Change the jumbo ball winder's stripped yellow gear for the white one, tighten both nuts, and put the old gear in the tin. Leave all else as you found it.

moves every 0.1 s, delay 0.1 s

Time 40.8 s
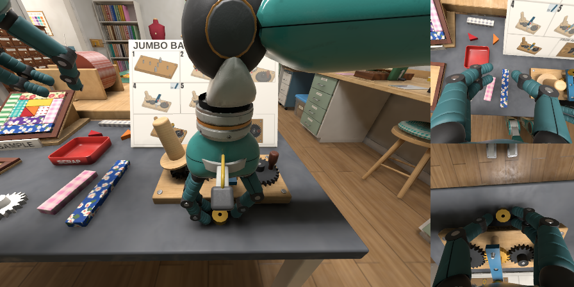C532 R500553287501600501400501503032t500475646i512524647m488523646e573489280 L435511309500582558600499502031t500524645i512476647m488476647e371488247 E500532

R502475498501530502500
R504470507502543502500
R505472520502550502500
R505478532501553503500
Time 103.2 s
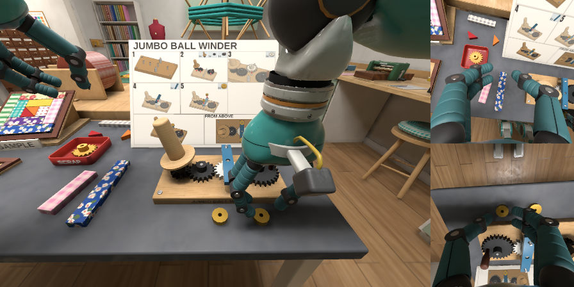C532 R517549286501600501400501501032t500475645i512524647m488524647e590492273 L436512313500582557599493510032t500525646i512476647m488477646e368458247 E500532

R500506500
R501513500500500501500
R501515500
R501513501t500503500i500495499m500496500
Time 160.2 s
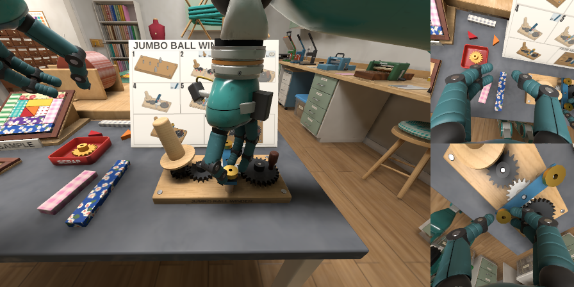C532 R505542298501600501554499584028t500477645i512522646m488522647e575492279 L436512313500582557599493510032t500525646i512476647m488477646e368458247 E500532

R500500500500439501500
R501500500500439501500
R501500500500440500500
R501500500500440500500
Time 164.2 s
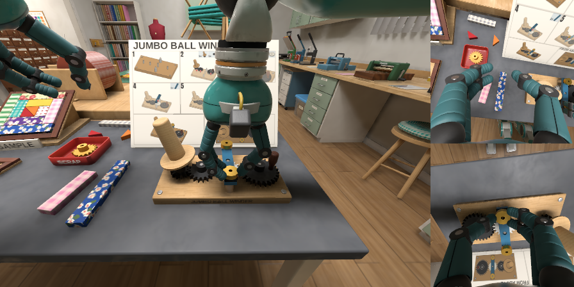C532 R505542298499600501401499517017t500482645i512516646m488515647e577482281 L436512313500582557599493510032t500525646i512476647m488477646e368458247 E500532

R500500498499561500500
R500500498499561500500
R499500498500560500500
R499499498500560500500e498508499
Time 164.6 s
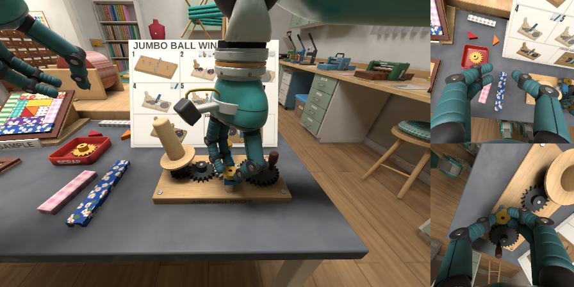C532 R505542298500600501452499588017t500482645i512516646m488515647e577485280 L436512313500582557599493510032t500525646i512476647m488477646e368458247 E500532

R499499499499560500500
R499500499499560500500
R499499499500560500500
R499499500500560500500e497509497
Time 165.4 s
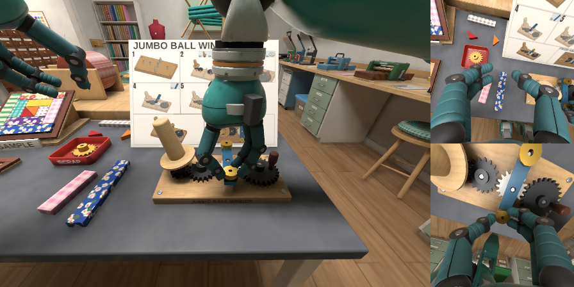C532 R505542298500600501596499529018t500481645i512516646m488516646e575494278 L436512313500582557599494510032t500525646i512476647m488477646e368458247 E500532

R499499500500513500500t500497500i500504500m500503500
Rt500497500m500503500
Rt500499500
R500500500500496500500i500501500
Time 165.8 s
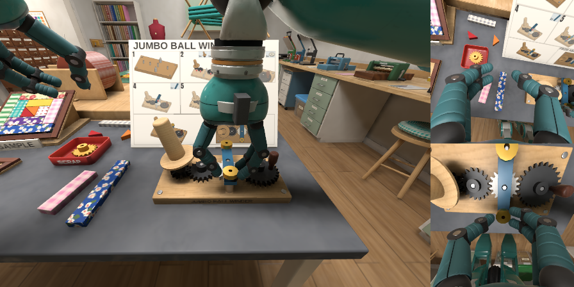C532 R504542298500600500600500508025t500478645i512520646m488519647e574497277 L436512313500582557599493510032t500525646i512476647m488477646e368458247 E500532

R500500500500475500500m500502500
R501500500500453500500m500502500e504487505
R501500499500442500500t500499500i500501500
R501500499500440500500
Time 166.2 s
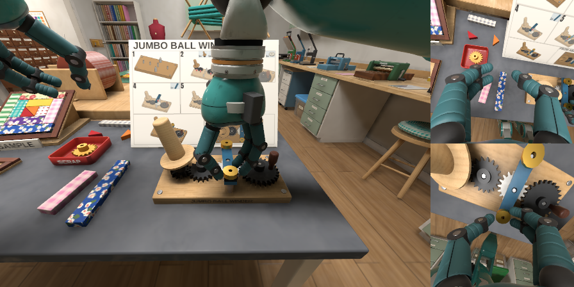C532 R505542298501600500585499552026t500478645i512520646m488521647e575494278 L436512313500582557599493510032t500525646i512476647m488477646e368458247 E500532

R501500500500440500500
R500500500500440500500
R501500500500440500500
R501500500500440501500
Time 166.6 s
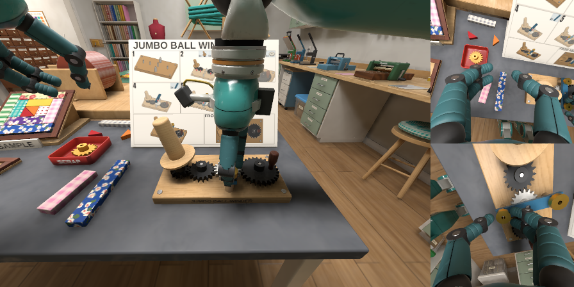C532 R505541298501600501512499599027t500477645i512521646m488521647e576489280 L436512313500582557599493510032t500525646i512476647m488477646e368458247 E500532

R501500500500440501500i500501500e503487502
R500500500500440500500
R500500500500440500500
R501501500500440500500
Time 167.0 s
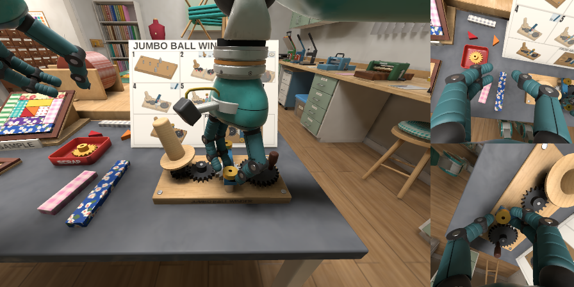C532 R505542298500600501431499573028t500477645i512522646m488522647e577484280 L436512313500582557599493510032t500525646i512476647m488477646e368458247 E500532

R501500501500440500500
R500500501500439500500
R500500501500439500500
R500500501500440500500
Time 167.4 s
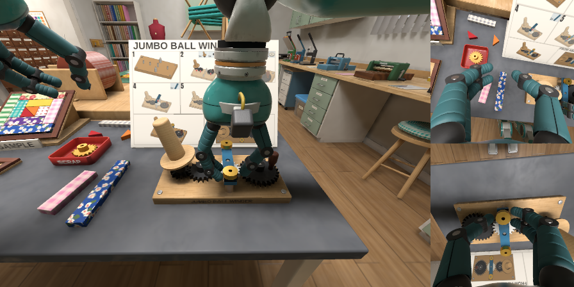C532 R505542298500600500400500491028t500477645i512522646m488522647e577481281 L436512313500582557599493510032t500525646i512476647m488477646e368458247 E500532

R500500500500440500500
R500500500500440501500
R499500500500440501500e499491502
R499500501500440500500
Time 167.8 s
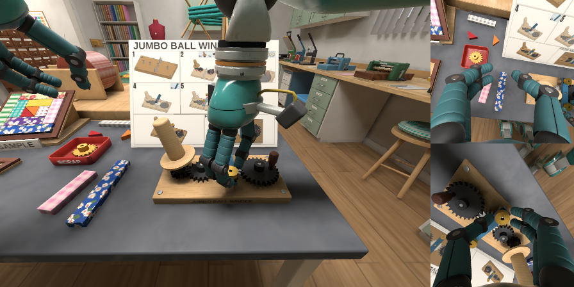C532 R505542298499600500443499418028t500477645i512522646m488522647e577478282 L436512313500582557599493510032t500525646i512476647m488477646e368458247 E500532

R499500501500440500500
R500500500500440500500
R500499500500439500500
R500500499500440500500t500504500i500497500m500495500
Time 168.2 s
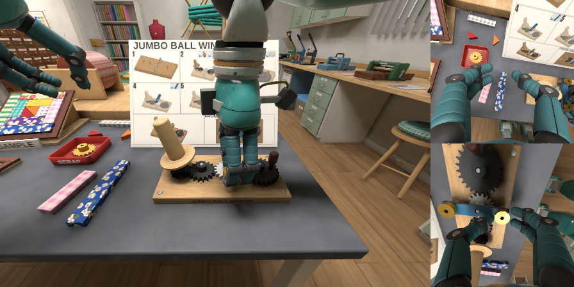C532 R505542298500600500529500404028t500477645i512522646m488522647e576475282 L436512313500582557599493510032t500525646i512476647m488477646e368458247 E500532

R499501499500440501500t500505500i500496500
R499500499500444501500t500502500i500496500m500495500
R500500500500464500500t500498500i500496500m500494500
Rt500498500i500496501m500494500
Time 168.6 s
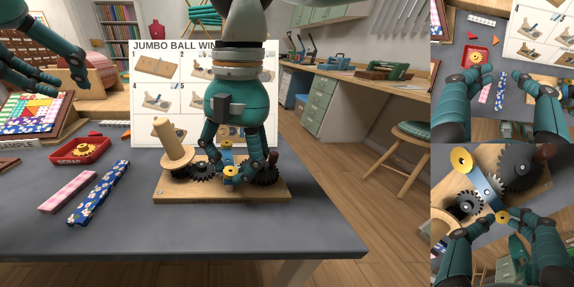C532 R504542298500600500590500456021t500479646i512519646m488517647e576474283 L436512313500582557599493510032t500525646i512476647m488477646e368458247 E500532

R500500500500498500500i500496501m500500499
Ri500495500m500501499
R500500500500504500500t500502499i500498499m500497499
R500500501500525500500t500505498i500496498m500494499e501498500
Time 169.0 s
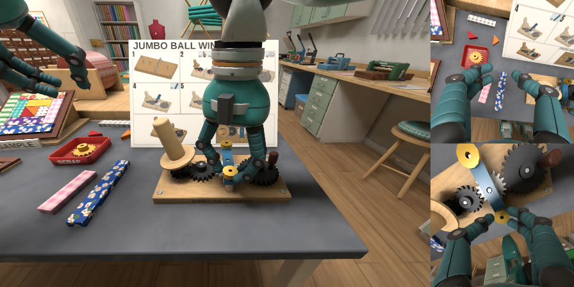C532 R504542298501600500592499460021t500478646i512516647m488516647e576474283 L436512313500582557599494510032t500525646i512476647m488477646e368458247 E500532

R500500501500547500500t500507498i500495498m500493499
R500499501500558500500t500507498i500495498m500493498
R500500500500560500500t500507498i500494498m500491497
R500500500500560500500t500508498
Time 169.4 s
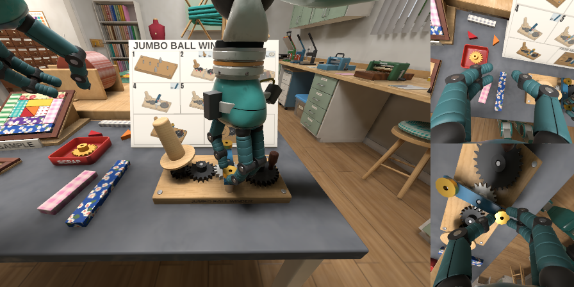C532 R505542298500600499546499411017t500480645i512514646m488514647e576474283 L436512313500582557599493510032t500525646i512476647m488477646e368458247 E500532

R501500500500560499500t500509497i500493497m500490496e501503499
R501500501500560499500m500490496
R501500501500561499500
R501499500500561500500
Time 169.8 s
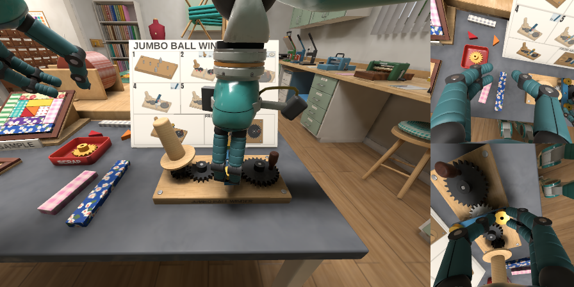C532 R505542298500600500461500408017t500480645i512514646m488514647e577476282 L436512313500582557599493510032t500525646i512476647m488477646e368458247 E500532

R502499500500560500500
R502500500500560500500e501504499
R502500499500561499500
R502499499499561499500
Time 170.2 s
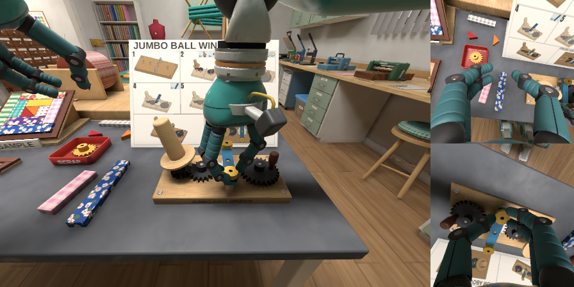C532 R505542298499600501404499473016t500481645i512514646m488514647e577479281 L436512312500582557599493510032t500525646i512476647m488477646e368458247 E500532

R501499499499560500500
R501500499500560500500m500488495
R501499498500560500500
R501499498499561499500e499506499
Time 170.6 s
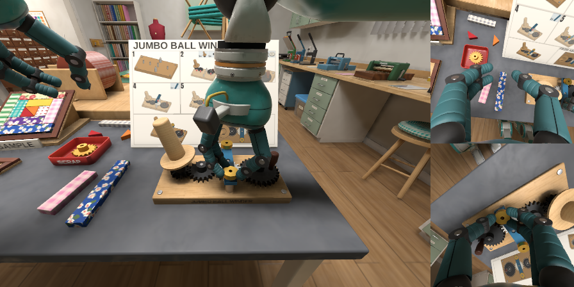C532 R505542298499600501418499557016t500481645i512514646m488514647e577483281 L436512312500582557599493510032t500525646i512476647m488477646e368458247 E500532

R500499498499561500500
R500499498500561500500
R500499498500560500500
R500499498499560500500
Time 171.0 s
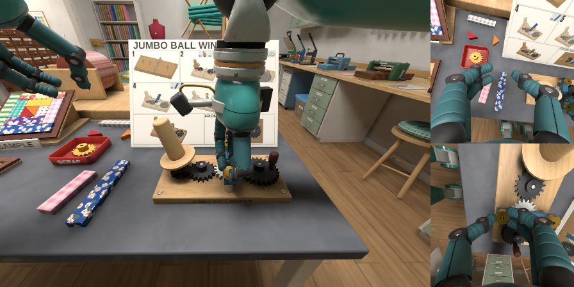C532 R505542298500600501494499600016t500481645i512515646m488514647e577487280 L436512313500582557599493510032t500525646i512476647m488477646e368458247 E500532

R499499498499560500500e497509498
R499499498499560500500
R499499499500560500500t500506498i500494498m500491497
R499499499500560500500t500502499i500498499m500497499
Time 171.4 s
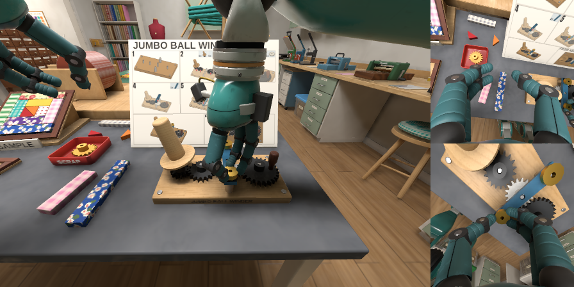C532 R505542298500600501574499567016t500481645i512515646m488514647e576491279 L436512313500582557599493510032t500525646i512476647m488477646e368458247 E500532

R499498499499556500500t500499500i500501500m500501500e496510497
R498498499499536500500t500498500i500502500m500502500
Rt500497500i500503500m500503500
R499500499500502500500t500497500i500503500m500503500
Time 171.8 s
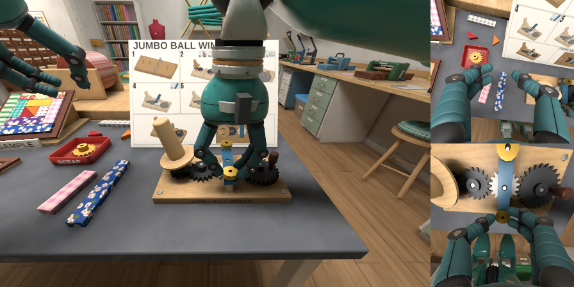C532 R504542298501600500600499509021t500479645i512517647m488517647e574495277 L436512313500582557599494510032t500525646i512476647m488477646e368458247 E500532

Rt500499500
R500500499500496500500t500501500
R500500499500475500500
R500500500500452500500
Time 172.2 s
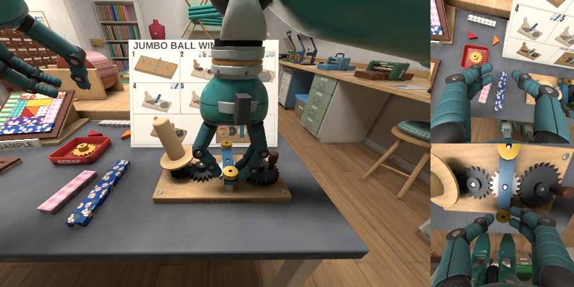C532 R504542298501600500599499515025t500478645i512520647m488519647e574495277 L436512313500582557599494510032t500525646i512476647m488477646e368458247 E500532

R501500500500442500500i500500499
R501500500501440500500
R501500499501439500500
R501500499500439500500e504486503
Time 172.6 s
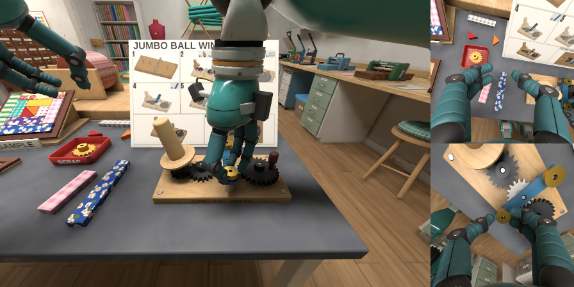C532 R505542298501600501553499585024t500478645i512520646m488519647e575491279 L436512313500582557599493510032t500525646i512476647m488477646e368458247 E500532

R501500500499440500500i500502500m500503499
R501500501500440500500
R501500500500439501500
R501500500500439500500t500499500m500501500
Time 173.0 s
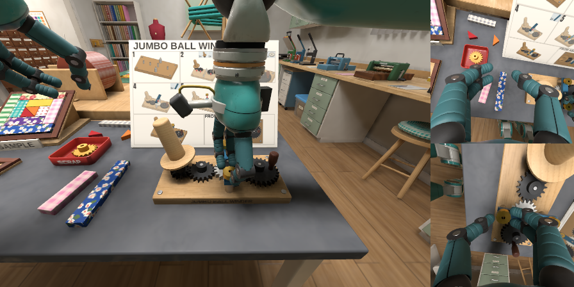C532 R505542298500600501468499595026t500478645i512521646m488522646e577486280 L436512313500582557599493510032t500525646i512476647m488477646e368458247 E500532

R500500501500439500500
R500500501500439500500
R500500501500440500500
R501500501500440500500
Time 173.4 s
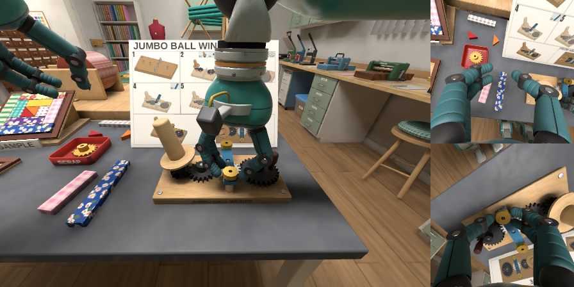C532 R505542298500600501406499533027t500478645i512522646m488522646e577483281 L436512313500582557599493510032t500525646i512476647m488477646e368458247 E500532

R500500500500440500500e500490502
R500500500500439500500
R500500501500439500500
R500500501500440500500
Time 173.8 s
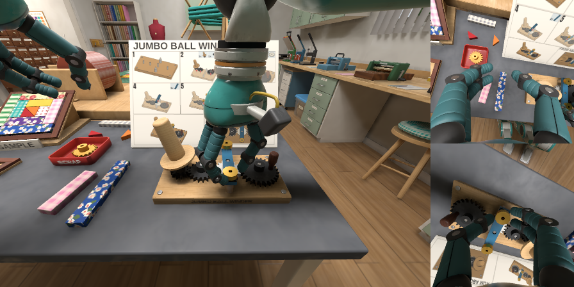C532 R505542298500600500415500447027t500477645i512522646m488522646e577479282 L436512313500582557599493510032t500525646i512476647m488477646e368458247 E500532

R500500501500439500500
R499500500500439500500
R499500500500440500500
R499500499500439500500t500503500i500497500m500496500
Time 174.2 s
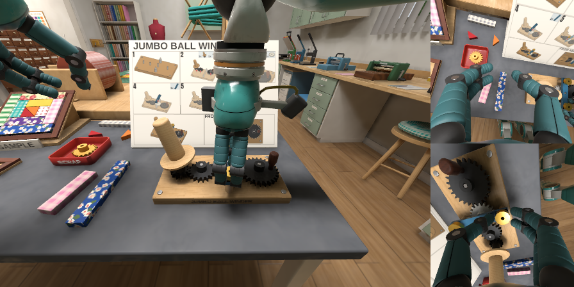C532 R505542298500600500488500401027t500477645i512522646m488522646e577477282 L436512313500582557599494510032t500525646i512476647m488477646e368458247 E500532

R499500500500440501500t500504500m500495500
R500500500500443501500i500496500e499492502
R500500500500464500500t500499500i500496500m500495500
R500500499t500498500m500495500
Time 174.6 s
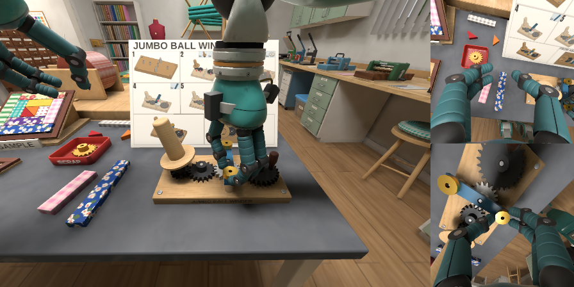C532 R505542298500600500565500424022t500479645i512518646m488518646e576474283 L436512313500582557599493510032t500525646i512476647m488477646e368458247 E500532

R500499499500498500500i500496500m500495500
Ri500501500m500495500
R500500500500504500500t500509497i500495498m500494497
R500500501500525500500t500519493i500487495m500487494
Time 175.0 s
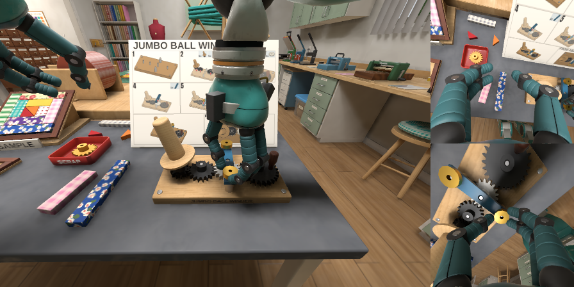C532 R505542298500600500568500427021t500478645i512517646m488514647e576473283 L436512313500582557599493510032t500525646i512476647m488477646e368458247 E500532

R500500501500548500500t500523491i500484494m500484493
R501500501500558500500t500518493i500487495m500486494
R501500500500560500500t500518493i500486495m500485494
R501500500500561499500t500520492i500484494m500483493e501503499
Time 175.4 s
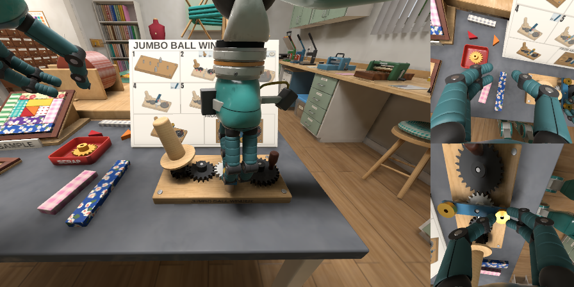C532 R505542298500600500507500400016t500481645i512515646m488513646e577475282 L436512313500582557599493510032t500525646i512476647m488477646e368458247 E500532

R501500500499561499500t500522490i500482493m500481492
R501500499499561500500t500524489i500481492m500480491
R501500499500561500500t500523489
R501500499500560500500
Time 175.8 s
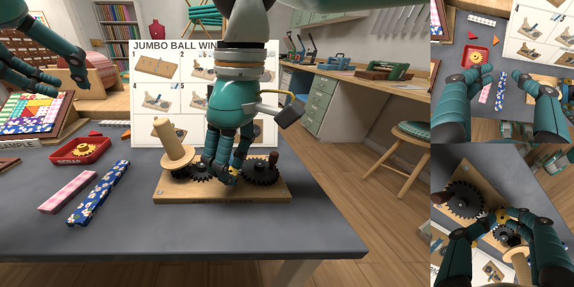C532 R505542298499600500426500433016t500482645i512515646m488513646e577478282 L436512313500582557599493510032t500525646i512476647m488477646e368458247 E500532

R501500499500560500500e501505499
R501499498499561500500
R501499498499559500500
R501500498499549500500
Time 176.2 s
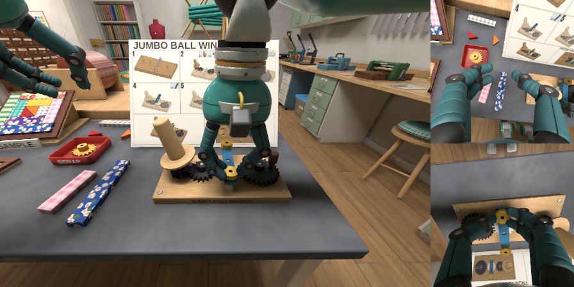C532 R505542298499600500401499515015t500482644i512515646m488513646e577480281 L436512313500582557599493510032t500525646i512476647m488477646e368458247 E500532

R500500498500539499500
R500499498500534499500
R500499498500533500500
R500499498500533500500e501502499
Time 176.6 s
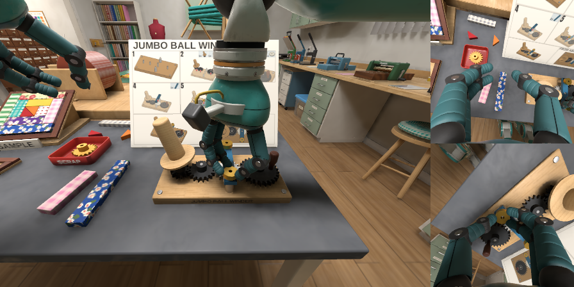C532 R505542298500600501426500567015t500482644i512515646m488513646e577483281 L436512313500582557599493510032t500525646i512476647m488477646e368458247 E500532

R500499498500532500500
R500499498499532500500
R500500498499533500500
R499500498500533500500
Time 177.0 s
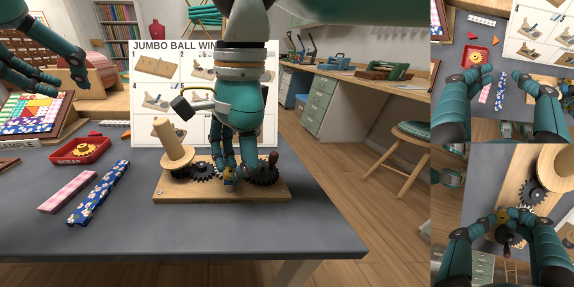C532 R505542298500600501466500594015t500482644i512515646m488514646e577485280 L436512313500582557599493510032t500525646i512476647m488477646e368458247 E500532

R499499498500533500500
R499499498500533500500
R499500499500531500500e499503499
R499500499500524500500
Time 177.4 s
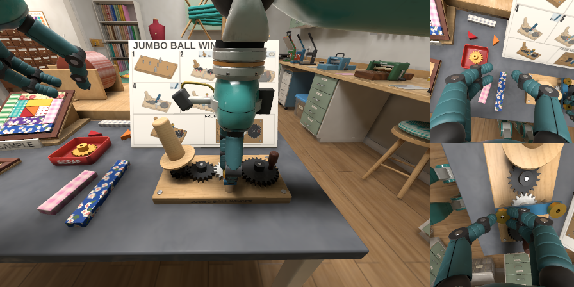C532 R505542298501600501514499599015t500482644i512515646m488514647e576488280 L436512313500582557599493510032t500525646i512476647m488477646e368458247 E500532

R499499499500516500500
R499500499500512500500
R500500500500498500500
hold
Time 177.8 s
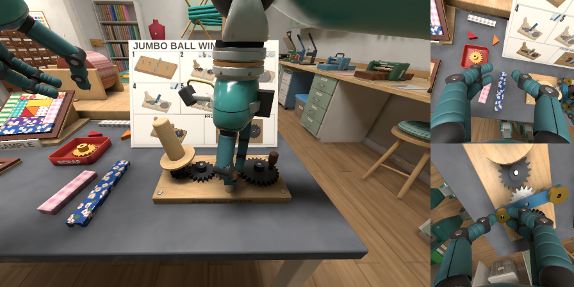C532 R505542298501600501535499594015t500483644i512515646m488514647e576489279 L436512313500582557599494510032t500525646i512476647m488477646e368458247 E500532

Rt500518492
Rt500517492m500483492
hold
Ri500485493
Rt500508496i500494497m500493496
R500501499t500489502i500512501m500512500
R500500499t500475503i500524502m500525501
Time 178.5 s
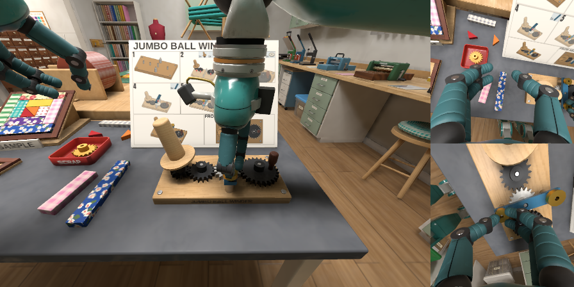C532 R505541298500600501530499595008t500487642i512512645m488511645e576488280 L436512313500582557599494510032t500525646i512476647m488477646e368458247 E500532

R500497499t500472504i500527502m500528502
R500493499t500478502i500518501m500518501
R500489501501498500500t500492500i500507500
R503485502502492500500t500499500
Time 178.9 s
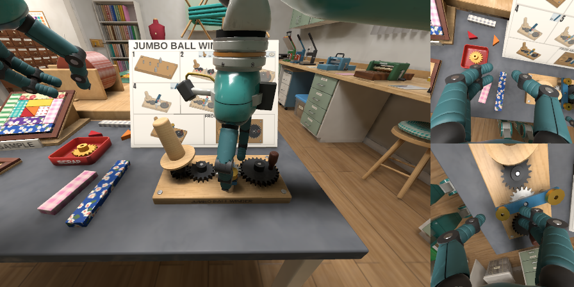C532 R505539298501600501530499595060t500460646i512538647m488537647e576488280 L436512313500582557599493510032t500525646i512476647m488477646e368458247 E500532

R509480503505485501500
R520473507513477501500
R532469511523470501500
R540469513531466499500
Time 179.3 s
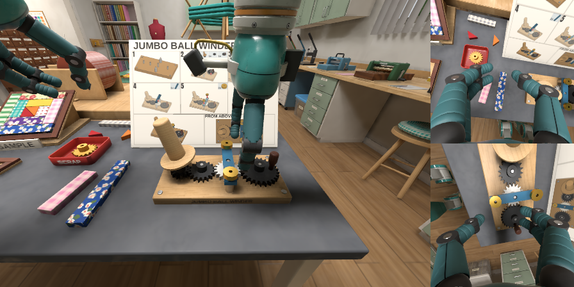C532 R511529301498599515503485599061t500460646i512538647m488538647e582482279 L436512313500582557599493510032t500525646i512476647m488477646e368458247 E500532

R543472514534466496500
R538477512527471494500
R529483510518478492500
R520489509510486493500
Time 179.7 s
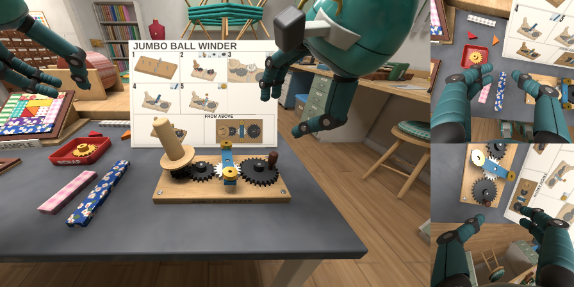C532 R528518307488585552459448575061t500461646i512538647m488538647e606473268 L436512313500582557599493510032t500525646i512476647m488477646e368458247 E500532

R513494506504491495500
R507497503501495497500
hold
hold
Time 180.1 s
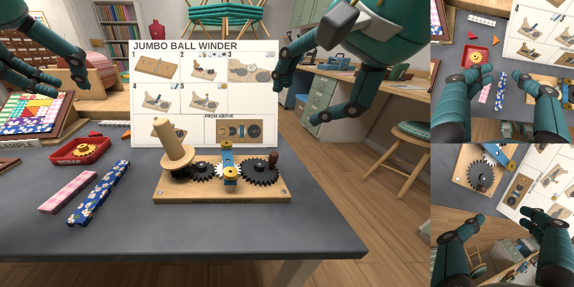C532 R532515309487582556447447566061t500461646i512538647m488538647e613468262 L436512313500582557599493510032t500525646i512476647m488477646e368458247 E500532

hold
hold
hold
hold
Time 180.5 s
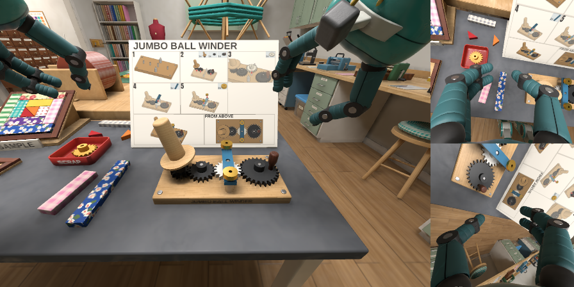C532 R532515309488582556447447566061t500461646i512538647m488538647e613468262 L436512313500582557599493510032t500525646i512476647m488477646e368458247 E500532

hold
hold
hold
hold
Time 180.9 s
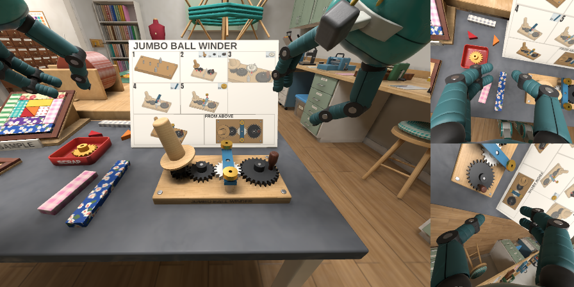C532 R532515309488582556447447566061t500461646i512538647m488538647e613468262 L436512313500582557599493510032t500525646i512476647m488477646e368458247 E500532

done
